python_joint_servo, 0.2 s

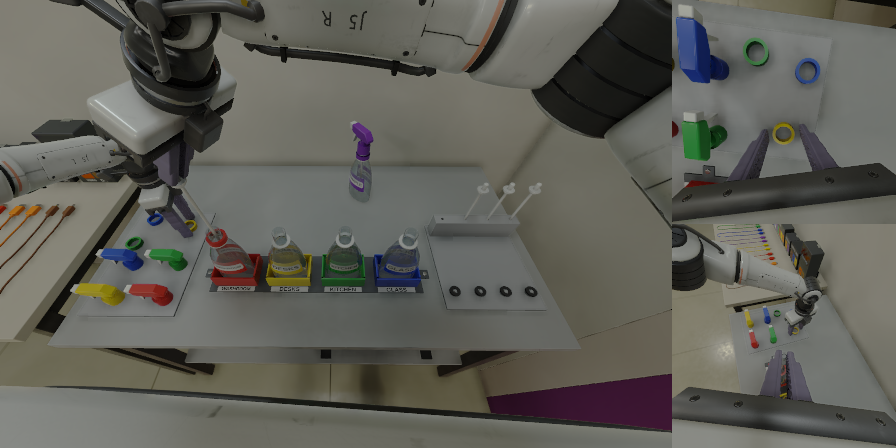R joints 105 -8 -85 81 -90 62 -155, 413 259 1085, 21 54 -82, 93 -37 -1, 9. L joints 82 47 -108 54 -80 67 -66, 549 450 772, 0 0 -100, 95 32 0, 56. Torso joints 361. Base. Head 3 52. Camera 145 4 1323, 62 4 -79, 6 -100 0
right.servo_j([1.831, -0.139, -1.483, 1.420, -1.565, 1.089, -2.702])
right.gripper.move(0.009)
left.servo_j([1.424, 0.827, -1.894, 0.943, -1.393, 1.162, -1.152])
left.gripper.move(0.056)
torso.move(0.361)
base.move(0.000, 0.000, 0.000)
head.move(0.059, 0.907)

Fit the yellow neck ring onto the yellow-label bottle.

right.servo_j([1.775, -0.134, -1.546, 1.460, -1.632, 1.028, -2.664])
right.gripper.move(0.007)
left.servo_j([1.419, 0.824, -1.893, 0.937, -1.391, 1.160, -1.156])
left.gripper.move(0.034)
head.move(0.057, 0.907)
